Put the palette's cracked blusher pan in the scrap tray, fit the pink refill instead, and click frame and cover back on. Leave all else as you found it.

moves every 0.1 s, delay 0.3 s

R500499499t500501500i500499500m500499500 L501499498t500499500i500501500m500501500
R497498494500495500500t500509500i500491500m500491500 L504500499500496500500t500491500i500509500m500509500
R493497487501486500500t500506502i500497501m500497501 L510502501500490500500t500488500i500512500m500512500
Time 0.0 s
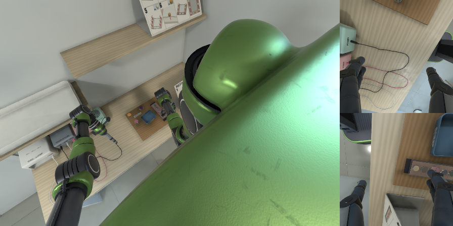C562 R502728365500600500421500561126t500425646i512574647m488574647e518649298 L399704318500600500579500439126t500575645i512426647m488426647e424619257

R487496478501475500500t500517504i500488503m500488503 L517504503500483500500t500489500i500511500m500511500
R482495470502465500500t500503499i500497499m500497499 L524506505500476500500t500489500i500511500m500511500
R479494464502459500500t500499498i500499499m500499499 L528507507501472500500t500489500i500511500m500511500
R478494461502456500500t500496497i500501498m500501498 L531508507501469500500t500489500i500511500m500511500
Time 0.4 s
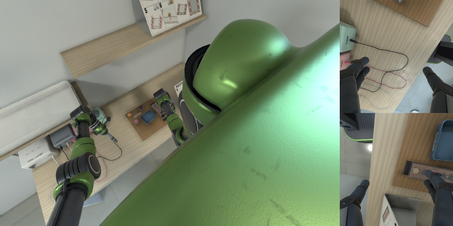C562 R500728362500600500414500550117t500434648i512568648m488568648e519650294 L402705319500600499585500447109t500564646i512438647m488438647e425620256

R477493460502455500500t500505501i500496501m500496501 L531508507501469500500t500489500i500511500m500511500
R477493460502455501500t500520502i500485502m500485502 L531508508501469500500t500489500i500511500m500511500
R477493459502455502500t500504501i500497501m500497501 L531508508501469500500t500495500i500505500m500505500
R477493459502455502500t500511501i500492501m500492501 L531508508501469500500t500491500i500507500m500507500
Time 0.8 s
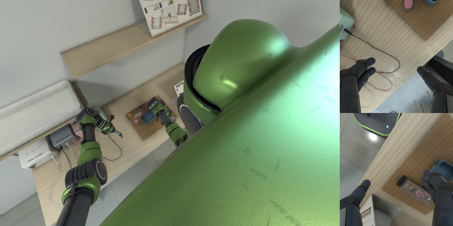C562 R494726353500600502401500511113t500435646i512565647m488565647e523651285 L409707322499600500596500472087t500553646i512449647m488449647e429625253

R476492458501454503500t500489498i500507498m500507498 L532508508501469500500t500497500i500503500m500503500
R476492458501454503500 L532508508500469500500t500499500i500501500m500501500
R476491458500454503500 L532508508500470500500t500487498i500511499m500511499
R476491458500455503500 L532508508501470500500t500499500i500501500m500501500
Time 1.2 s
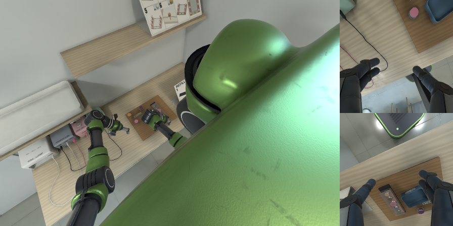C562 R486724340497600503408499461092t500447648i512556649m488556649e532650275 L419710325499600500600501507068t500543646i512457647m488457647e435632247

R476491457499455503500 L532508508501470500500t500490498i500508499m500508499
R476491456499455503500 L532508508501470500500t500505500i500497500m500497500
R476491456498455504500 L532508508500471500500
R475490456498455504500 L532508508500471501500
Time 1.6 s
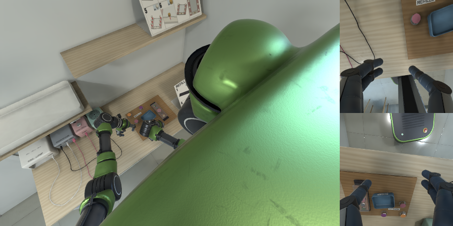C562 R476721325493600501444497417109t500436646i512562647m488562647e546648272 L431713328499600499590501544056t500536645i512463647m488463647e442638241

R477491459498458503500 L530507507501473501500
R480492464498464502500 L526505507501477501500
R485494474498474502500 L519503504501484500500
R491496484 L511502502501491500500
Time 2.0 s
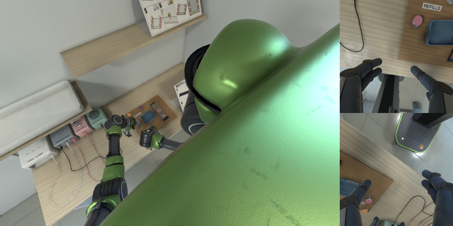C562 R468718312491600495492495400109t500436646i512562647m488562647e554646275 L441716331499600498570502571062t500540645i512461646m488461646e448640237

R496498492499493501500
hold
hold
L500499499500500500500
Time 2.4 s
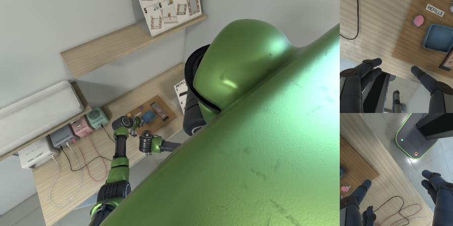C562 R464717305492599492514493401109t500436646i512562647m488562647e555646277 L445717332499600498560502580062t500540645i512461646m488461646e450641236

hold
hold
hold
R501499498
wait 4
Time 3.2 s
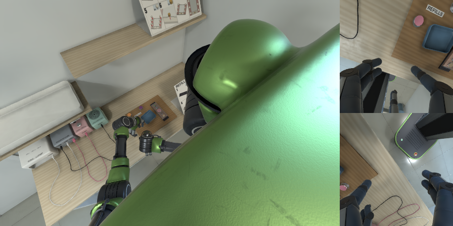C562 R464717305491599491515493401109t500436646i512562647m488562647e556645277 L446717332499600498559502580062t500540645i512461646m488461646e450641236

B503496496
B509487486
B518475472
B525465460
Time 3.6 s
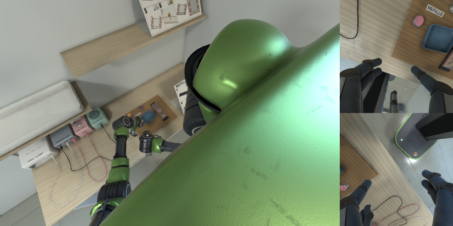C562 R465716305491599492515493401109t500436646i512562647m488562647e556645278 L446717333499600499559502580062t500540645i512461646m488461646e450641237

B530457453
B532453449
B532453449
B528458454
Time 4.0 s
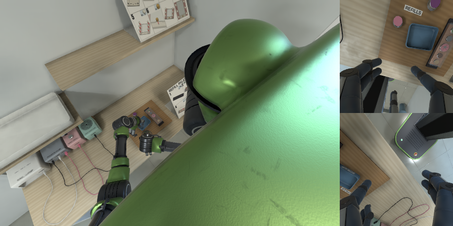C562 R465716306491599492515493401109t500436646i512562647m488562647e556645279 L446717334499600499559502580062t500540645i512461646m488461646e451641239

B522467463
B515478475
B507491488
hold
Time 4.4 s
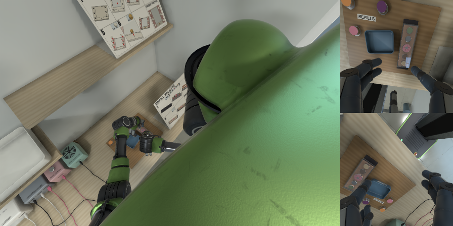C563 R465717303491599491515492402109t500436646i512562647m488562647e556645274 L446718331499600498559503580062t500540645i512461646m488461646e450641232

hold
hold
hold
hold
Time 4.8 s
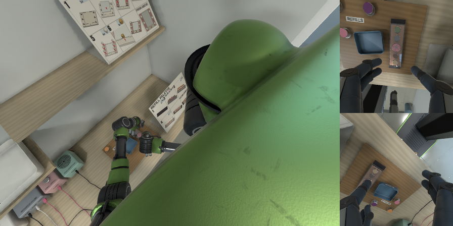C562 R464716304491599492516493401109t500436646i512562647m488562647e556645278 L445717332499600499559502580062t500540645i512461646m488461646e450642235

hold
hold
hold
hold
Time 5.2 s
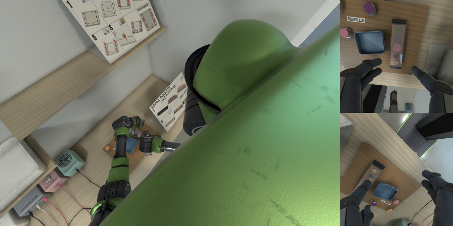C562 R464717305491599491515493401109t500436646i512562647m488562647e556645277 L445717332499600498559502580062t500540645i512461646m488461646e450641236

hold
hold
hold
hold
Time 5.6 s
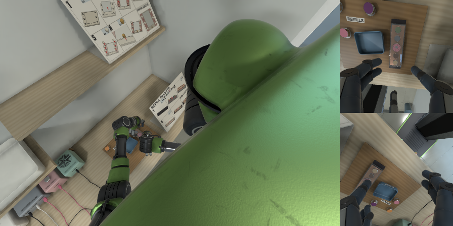C562 R465716305491599492515493401109t500436646i512562647m488562647e556645278 L446717333499600498559502580062t500540645i512461646m488461646e450641236

R500503499e500504500 L500503499e500504500
R500511498e500512500 L500511498e500511500
R500520498e500520500 L500520498e500520500
R500529498e499526500 L500529498e500525501
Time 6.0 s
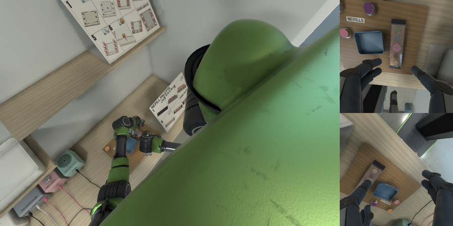C562 R464717305491599491515493401109t500436646i512562647m488562647e556645277 L446717332499600498559502580062t500540645i512461646m488461646e450641236

R500533499e499528500 L500533499e500527502
R500532499e499528500 L500532499e500527502
R501529499e500527500 L501528500e500527501
R501526499e500527500 L501525499e500527500
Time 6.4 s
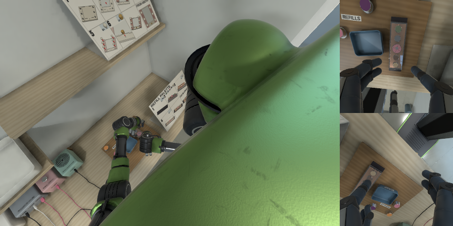C562 R464718305491599491516493401109t500436646i512562647m488562647e555645277 L445719332499600498559502580062t500540645i512461646m488461646e450641237

R501524499e501527500 L501523499e500528499
R501519499e501526500 L500519498e500528498
hold
hold
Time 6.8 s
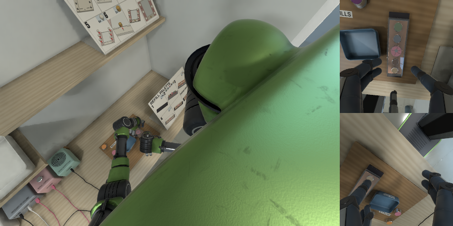C562 R465718305491599491515493401109t500436646i512562647m488562647e556644277 L446719332499600498559502580062t500540645i512461646m488461646e450640237

hold
hold
R499510502 L498512499
R499519504 L497522499500499500500
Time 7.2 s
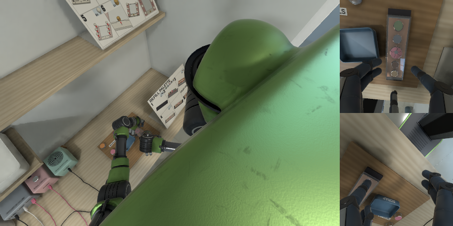C562 R465716305491599491515493401109t500436646i512562647m488562647e556645277 L446717332499600498559502580062t500540645i512461646m488461646e450641236

R499525504 L497528499
R499524502 L498527499
R500519500 L499521499
R500513500 L500514499
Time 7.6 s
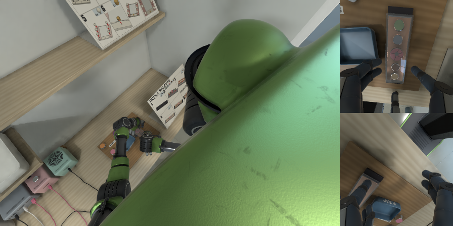C562 R464721306491599491515493401109t500436646i512562647m488562647e554646277 L445723333499600498559502581062t500540645i512461646m488461646e449640238

hold
R500503499
hold
hold
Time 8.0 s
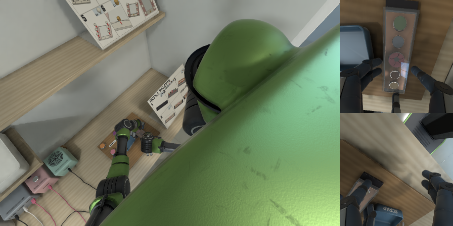C562 R464727306491599491516493401109t500436646i512562647m488562647e553646277 L445728333499600498559502581062t500540645i512461646m488461646e449639241

Lm500498500
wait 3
L500500498
Lm500498500
hold
hold
L500501497501500500500t500495500i500505500m500504500
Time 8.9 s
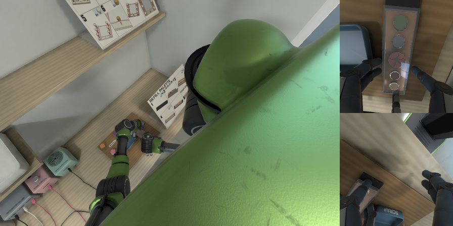C562 R464727306491599491515493401109t500436646i512562647m488562647e553646277 L444729332499600498559502581062t500540645i512461646m488461646e449639241

R501500499 Lm500505500
R501501499 Lt500495500i500505500
Lt500495500i500505500m500505500
R500502499 L501500500t500501500i500505500m500501500
L502500502t500494499m500504499
R500502499 L503500503t500481495i500514497m500514497
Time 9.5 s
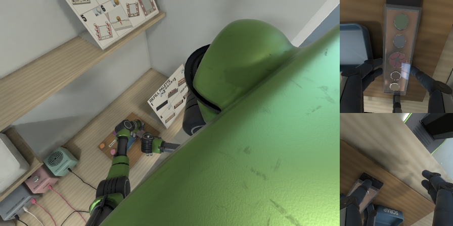C562 R464727306491599491515493401109t500436646i512562647m488562647e553646277 L444729332499600499559502581054t500536645i512465647m488465646e449639240

R500502499 L503500504t500469490i500524494m500524494
R500505499 Lt500467488i500528492m500528493
R500508499 Lt500467488i500529491m500529492
R500510499
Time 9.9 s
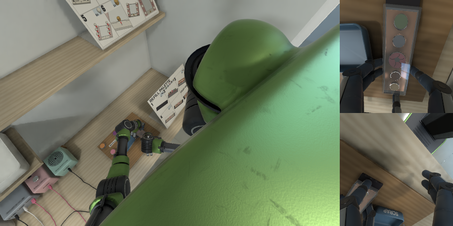C562 R464728306491599491515493401109t500436646i512562647m488562647e553646277 L445729333499600499559502581050t500534645i512466647m488466646e449638242

R501511498
R501511499 L501499500
Rt500499500
hold
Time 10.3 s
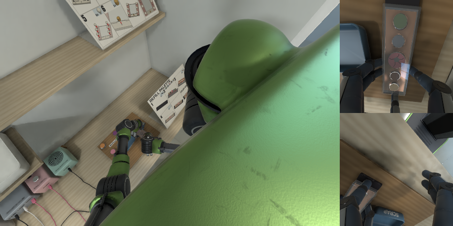C562 R464729307491599494515495401109t500436646i512562647m488562647e552646278 L445730334498600499559502581049t500533644i512466646m488466646e449638243

hold
Rt500499500
hold
R501509499495499499500 L501499500
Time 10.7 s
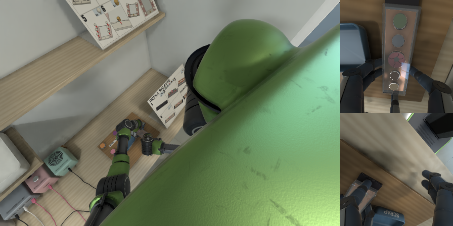C562 R464729307490599496515497401109t500436645i512562647m488562647e552646279 L445729334498600499559502581049t500533644i512466646m488466646e449638243

L501497500
L501495500
L501493500
L501488500
L501483500
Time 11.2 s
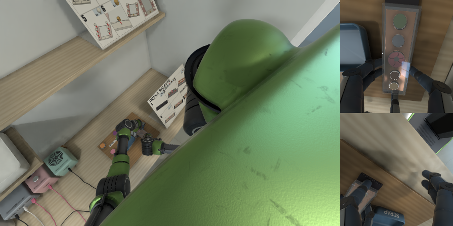C562 R464729307490599497515498401109t500437645i512562647m488562647e552646279 L445729334498600499559502581049t500533644i512466646m488466646e449638243

R501508498t500498501 L497481492
L490484476
L483489461
L479493449
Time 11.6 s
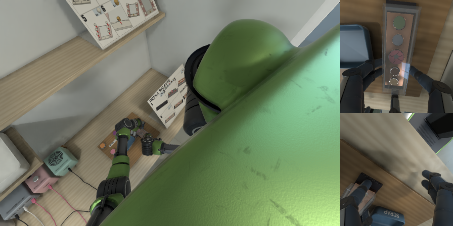C562 R464729307490599497515498401109t500436645i512562647m488562647e552646279 L445724333499600499559501581049t500533644i512466646m488466646e449640239

L477495443500501500500
L476497441
L476499440
Rt500503501 L476500441499501500500
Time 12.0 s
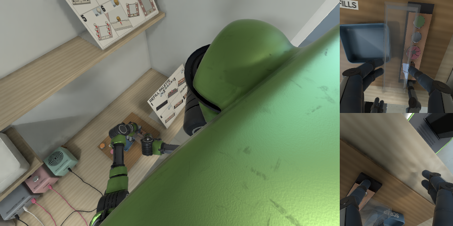C562 R464729307490599496515498401112t500433645i512562647m488562647e552646279 L439721319499600500559501581049t500533644i512466646m488466646e450647224

Rt500504501 L476501441
L476502441
Rt500505501 L476503441
Rt500506501 L476504441499501500500
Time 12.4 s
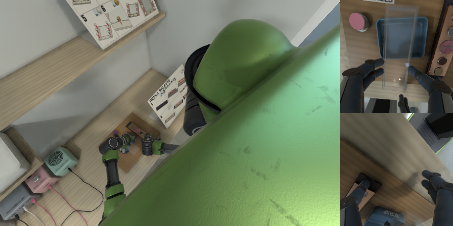C562 R464729307490599496515498401113t500433645i512562647m488562647e552646279 L431721300499600500560501580049t500533644i512466646m488466646e452650207

L476505441
Rt500507502 L476507441500501501500
L477509441
Rt500508503 L477511441499501501500
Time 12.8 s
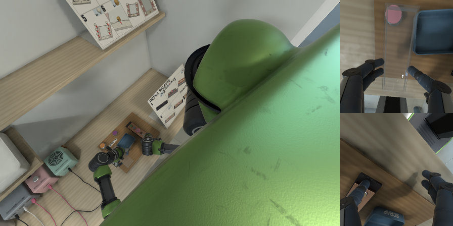C562 R464729307490599496515498401112t500433644i512562647m488562647e552646279 L423722280499600499560501580049t500533644i512466646m488466646e457651195

L479514446
Rt500509503 L482515455
L487518468
Rt500510503 L492521482
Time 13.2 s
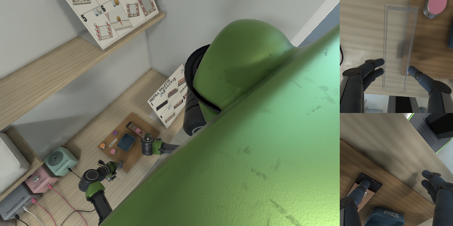C562 R464729307490599496515498401112t500433645i512562647m488562647e552647279 L415725262499600500561501579049t500533644i512466646m488466646e464650188

L496521492
Rt500510503 L498517498
Rt500511502 L500512500
R502508498
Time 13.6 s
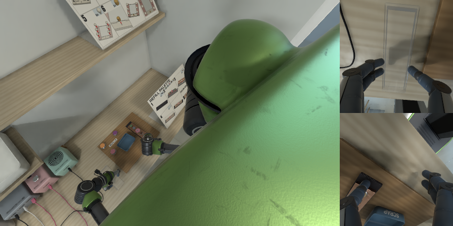C562 R464729308490599496515498401112t500434645i512562647m488562647e552646279 L411731253499600499561501579049t500533644i512466646m488466646e466650189

Rt500511502
Lt500468489
Rt500512503
hold
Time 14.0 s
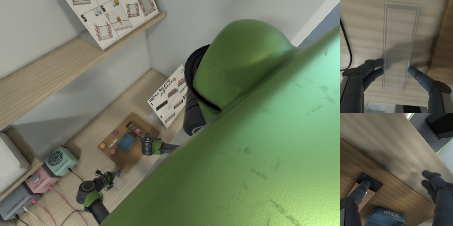C562 R463729308490599496516498401111t500434645i512562647m488562647e552647279 L411733253498600499561502579049t500533644i512466646m488466646e465650189

Lt500476493i500522495m500522495
Rt500513503 L500503500t500492499i500508499m500508499
Lt500501500i500499500m500499500
L500502500t500502500i500498500m500498500
Rt500513503 Lt500503500i500497500m500497500
Rt500513503 Lt500504500i500496500m500496500
Rt500514503 L500498500
L500483500t500503500m500498500
L502468503t500502501
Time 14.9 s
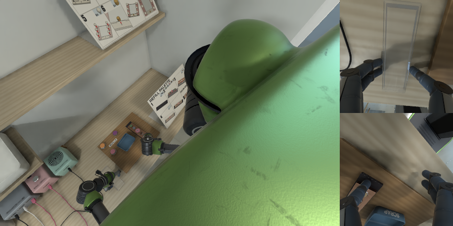C562 R464729308490599496515498401110t500435645i512562647m488562647e552646279 L411734253498600499561502579057t500537644i512463646m488463646e465650189

L507465517t500502501
L514472535
Rt500514503 L520482551
L524488560
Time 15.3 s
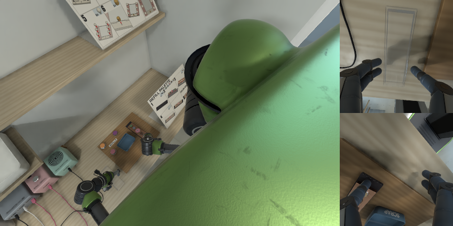C562 R463729308490599496515498401110t500435645i512562647m488562647e552647279 L412726254498600499561502579062t500540645i512461646m488461646e467650188

L526492564501499499500
L527494566
Rt500514503 L528496567
L528497567501499499500
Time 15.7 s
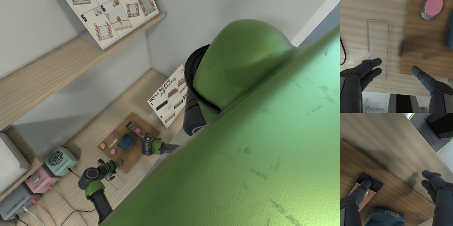C562 R463729308490599496515498401110t500435645i512562647m488562647e552647278 L419721272498600498561503579062t500541645i512461646m488461646e460651191

L528498568
Rt500515503 L527499568501499499500
L527500567
L527501566
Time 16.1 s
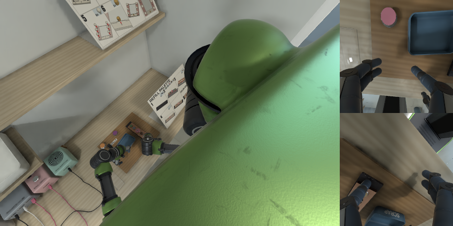C562 R463729308490599497515498401110t500436645i512562647m488562647e552647278 L428720293498600499560502580062t500541645i512461646m488461646e454651203

L528502566501499500500
Rt500514503 L527503565
L524504558501499500500
L519505547
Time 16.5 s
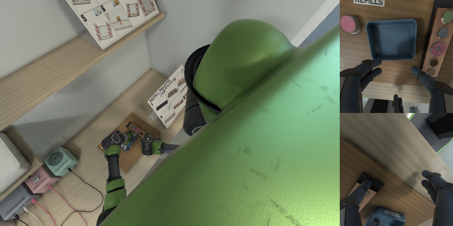C562 R463729308490599497515498401109t500436645i512562647m488562647e552646278 L436720312499600499560502580062t500541645i512461646m488461646e450649215

L512507530
L506508515
L502507504
Rt500513503
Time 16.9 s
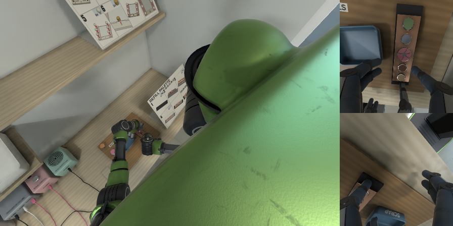C562 R463729307490599497515498401109t500437646i512562647m488562647e552646278 L444722331499600499559502581062t500541645i512461646m488461646e449641237

hold
hold
Rt500513503 L500508499
L500514500
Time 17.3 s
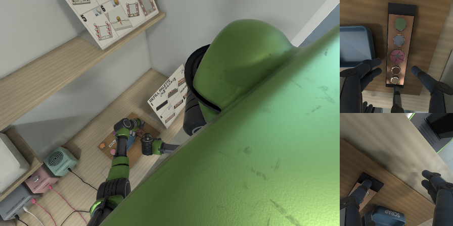C562 R463729308490599497515498401109t500436646i512562647m488562647e552646278 L445724333499600499559501581062t500541645i512461646m488461646e449640239

L500515500
L500512500
hold
hold
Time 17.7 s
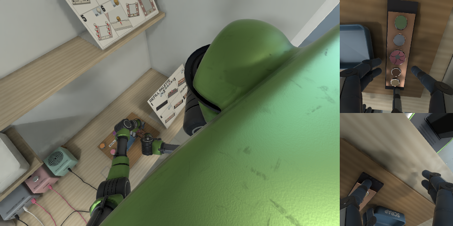C562 R463729308490599497515498401109t500436646i512562647m488562647e552646278 L445728333499600499559501581062t500541645i512461646m488461646e449639240

hold
Rt500512502 Lm500499500
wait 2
L498501500500500499500t500495500i500505500m500505500
L498502500
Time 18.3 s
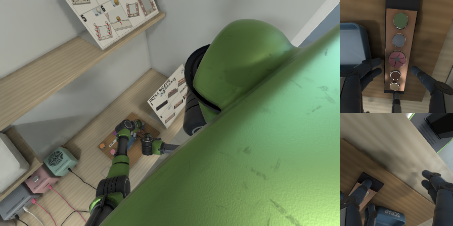C562 R463729308490599497515498401109t500436646i512562647m488562647e552646278 L445729333499600499559501581062t500541645i512461646m488461646e449639241

Lt500495500m500505500
L499501500t500495500i500505500m500505500
Lt500495500m500505500
L499500500500499500500t500495500i500505500
Lt500501500i500504500m500505500
